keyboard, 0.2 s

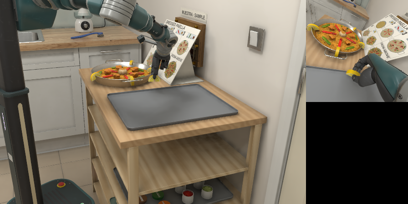R 13 432 1371, -15 99 -1, 0 1 100, 10, tips 15 35 124, 24 59 126, 7 60 125, -10 41 58, -22 41 53. Base. Camera 519, 0 38 93, 100 -1 0

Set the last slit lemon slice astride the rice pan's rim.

> a32 r12 w32 k1 e4 l2 x10
